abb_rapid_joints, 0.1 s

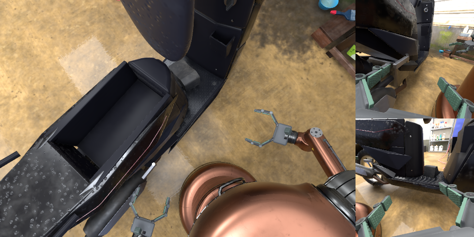R joints -32 18 18 106 116 -51 62, 315 -355 418, 80 51 -33, 58 -78 21, 138. L joints -24 25 -6 91 -56 53 -137, 341 219 434, 56 -78 -27, -82 -55 -14, 138. Torso joints 160. Camera 435 -2 1488, 11 -8 -99, -60 -80 -1
T_ROB_R: MoveAbsJ [-31.9,17.5,17.9,105.6,116.0,-51.3,62.2], vmax, fine, tool0;
T_ROB_R: g_MoveTo 138.0;
T_ROB_L: MoveAbsJ [-23.6,24.6,-6.3,90.6,-55.9,53.2,-137.1], vmax, fine, tool0;
T_ROB_L: g_MoveTo 138.0;
Set_torso [159.9];

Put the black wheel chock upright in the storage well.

T_ROB_R: MoveAbsJ [-29.6,19.2,16.9,105.3,113.0,-50.8,60.7], vmax, fine, tool0;
T_ROB_R: g_MoveTo 114.0;
T_ROB_L: MoveAbsJ [-23.6,24.6,-6.4,90.5,-55.9,53.2,-137.0], vmax, fine, tool0;
